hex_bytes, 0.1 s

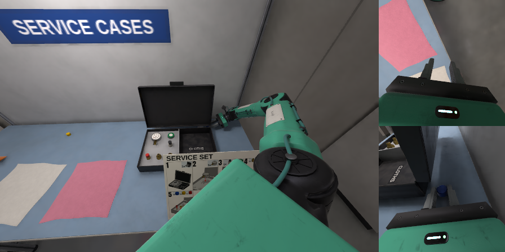R 151 640 686, -89 44 -14, -16 0 99, 27. L -590 455 61, 0 100 1, -54 0 -84, 40. Base. Head -40 43. Camera 666, 0 68 73, 100 0 0

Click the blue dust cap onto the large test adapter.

7C17EE778800800800CA4800800800800800800A32800800800800800
